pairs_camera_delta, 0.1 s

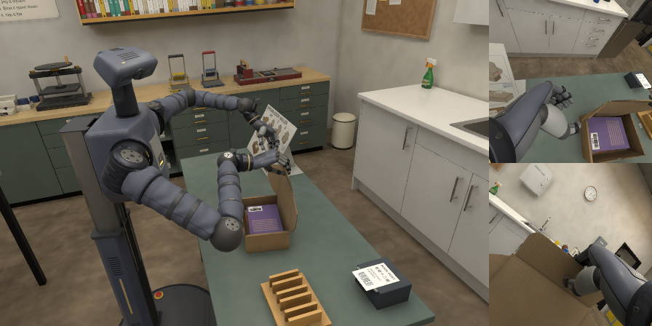R 149 26 1177, 73 56 38, 66 -72 -21, 3, tips 15 35 124, 21 56 126, 4 51 125, -13 51 122, -28 57 109. L 106 -65 1397, 1 94 -34, -92 -12 -36, 39, tips 15 -20 124, 21 -74 125, 4 -73 125, -13 -74 122, -27 -77 109. Base. Camera 1664, -6 -88 -47

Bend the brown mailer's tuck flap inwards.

R: position x=+26 y=+21 z=+13 rotation rx=-0.2 ry=+0.8 rz=-1.4 grip=-3 thumb thumb_x=+4 thumb_y=+30 thumb_z=-14 index index_x=-1 index_y=-17 index_z=-8 middle middle_x=+1 middle_y=-6 middle_z=-4 ring ring_x=+0 ring_y=-3 ring_z=-1 little little_x=+1 little_y=-2 little_z=-1 | L: position x=+2 y=+0 z=+1 rotation rx=+0.0 ry=-0.1 rz=+0.1 grip=-1 thumb thumb_x=+0 thumb_y=+0 thumb_z=+0 index index_x=+0 index_y=+0 index_z=+0 middle middle_x=+0 middle_y=+0 middle_z=+0 ring ring_x=+0 ring_y=+0 ring_z=+0 little little_x=+0 little_y=+0 little_z=+0 | base forward=+0 left=+0 turn_left=+0.0
